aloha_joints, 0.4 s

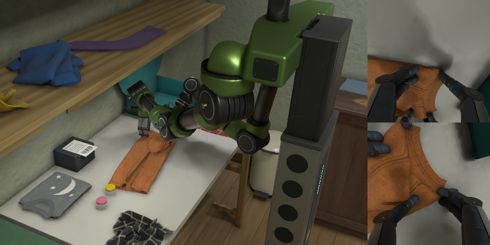R joints 16 1 114 45 -105 100, 483 -247 19, 14 3 -99, -20 -98 -5, 37, tips 0 -28 145, 12 26 147, -12 26 146. L joints -36 47 46 28 -64 136, 612 -222 20, -5 0 -100, 27 -96 -1, 37, tips 0 27 146, 12 -26 147, -12 -27 147. Torso joints 537. Base. Camera -301 1229 1040, 39 -78 -49, -89 -46 3
[-0.621, 0.815, 0.794, 0.494, -1.109, 2.377, 0.29, 0.000, 0.027, 0.146, 0.012, -0.026, 0.147, -0.012, -0.027, 0.147, 0.273, 0.019, 1.995, 0.792, -1.836, 1.747, 0.29, 0.000, -0.028, 0.145, 0.012, 0.026, 0.147, -0.012, 0.026, 0.146, 0.537, 0.000, 0.000, 0.000]

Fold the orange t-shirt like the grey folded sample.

[-0.621, 0.815, 0.789, 0.497, -1.105, 2.374, 0.10, 0.000, 0.012, 0.141, 0.012, -0.014, 0.144, -0.012, -0.014, 0.144, 0.274, 0.019, 1.990, 0.795, -1.832, 1.744, 0.05, 0.000, -0.008, 0.139, 0.012, 0.011, 0.142, -0.012, 0.012, 0.142, 0.537, 0.000, 0.000, 0.000]
